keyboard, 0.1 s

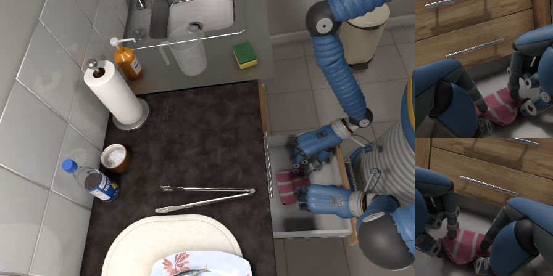R 158 1255 494, -29 90 -33, -95 -31 -1, 8, tips 26 50 198, 29 99 200, 11 70 119, -19 64 107. L 160 1257 391, -29 90 32, 95 31 -3, 8, tips 26 -51 198, 29 -99 200, 11 -70 119, -18 -65 106. Camera 1774, -18 86 48, 98 20 0

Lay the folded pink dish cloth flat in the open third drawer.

R> d6 r8 l2 L> d6 r8 l2 x1
